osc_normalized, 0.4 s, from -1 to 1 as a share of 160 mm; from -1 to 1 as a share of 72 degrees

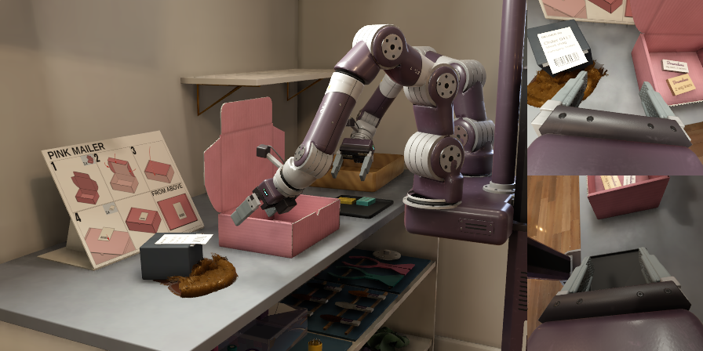R 418 -193 917, -1 74 -68, 100 1 0, 80. L 404 404 930, 74 -20 -64, -25 -97 0, 94. Base. Camera -325 1664 1303, 48 -86 -19, -87 -49 0

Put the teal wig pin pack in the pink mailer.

[-0.103, -0.681, -0.046, 0.014, -0.003, -0.043, -0.71, -0.001, -0.004, 0.002, 0.000, 0.000, 0.000, -1.00, 0.000, 0.000, 0.000]
